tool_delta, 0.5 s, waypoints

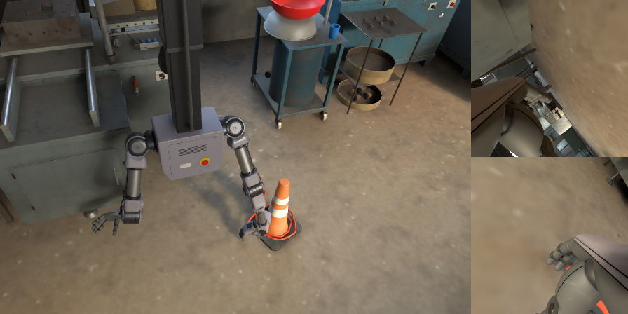R 175 1966 1183, 21 98 4, -98 20 3, 80, tips 15 -1 124, 25 94 125, 5 94 125, -15 94 122, -38 92 108. L -638 1746 1068, -27 15 -95, 94 -19 -29, 96, tips 15 12 123, 26 -105 124, 5 -106 125, -16 -106 122, -40 -102 103. Base. Camera 2003, 3 72 69, 100 -4 0

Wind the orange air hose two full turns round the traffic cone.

R492515500495501507500t500500500i500500500m500500500r500500500l500501500 L500500500 B500500500
